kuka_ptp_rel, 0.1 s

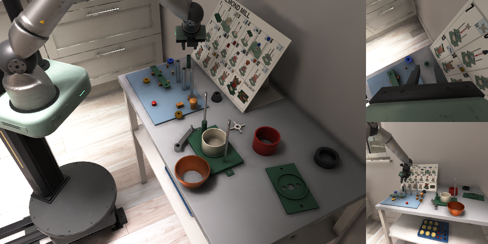R joints -42 42 -4 90 44 49 75, 439 463 117, -21 46 -86, 91 41 0, 36. Torso joints 492. Camera 821 -591 806, -26 66 -71, 93 36 -1

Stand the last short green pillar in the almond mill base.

PTP_REL {A1 -0.14, A2 0.78, A3 0.42, A4 -0.10, A5 0.22, A6 -0.85, A7 -0.13}
SET_torso({t1 -0.9})
